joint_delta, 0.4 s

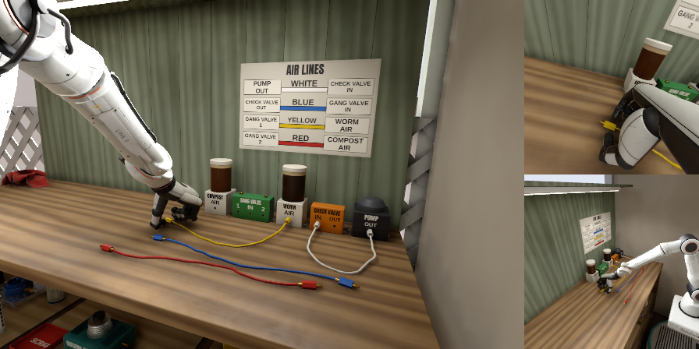R joints -18 16 109 -28 13 57, 697 231 0, 13 34 -93, 97 -22 5, 18, tips 24 39 155, 24 95 156, 8 62 105, -14 57 94, -31 55 85. Torso joints 376. Base. Camera 6 -312 329, 93 32 -19, 34 -94 4

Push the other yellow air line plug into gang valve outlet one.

R501499500501500499492t500505500i501493500m500500500r500500499l500500500 B500500500
